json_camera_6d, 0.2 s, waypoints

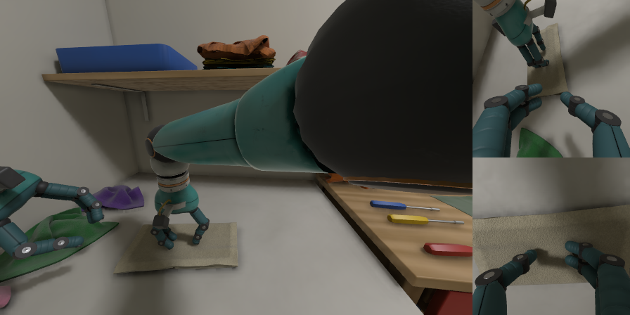R -126 194 375, 0 94 35, -100 1 -2, 40, tips 0 -29 145, 12 28 146, -12 28 146. L -279 127 286, 59 62 51, -7 68 -73, 26, tips 0 22 145, 12 -21 146, -12 -21 147. Base. Head 3 17. Camera 1085, 0 -96 -30
{"right": {"position": [-0.126, 0.194, 0.375], "rotation": [0.024, 0.353, -0.935, -1.000, 0.010, -0.021], "gripper": 0.040, "thumb": [0.000, -0.029, 0.145], "index": [0.012, 0.028, 0.146], "middle": [-0.012, 0.028, 0.146]}, "left": {"position": [-0.279, 0.127, 0.286], "rotation": [0.802, -0.399, -0.445, -0.070, 0.677, -0.733], "gripper": 0.026, "thumb": [0.000, 0.022, 0.145], "index": [0.012, -0.021, 0.146], "middle": [-0.012, -0.021, 0.147]}, "base": [0.000, 0.000, 0.000], "head": [0.052, 0.300]}

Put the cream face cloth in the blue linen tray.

{"right": {"position": [-0.126, 0.197, 0.377], "rotation": [0.023, 0.378, -0.926, -1.000, 0.002, -0.024], "gripper": 0.040, "thumb": [0.000, -0.029, 0.145], "index": [0.012, 0.028, 0.146], "middle": [-0.012, 0.028, 0.146]}, "left": {"position": [-0.279, 0.127, 0.286], "rotation": [0.801, -0.399, -0.445, -0.070, 0.677, -0.733], "gripper": 0.026, "thumb": [0.000, 0.022, 0.145], "index": [0.012, -0.021, 0.147], "middle": [-0.012, -0.022, 0.146]}, "base": [0.000, 0.000, 0.000], "head": [0.054, 0.301]}
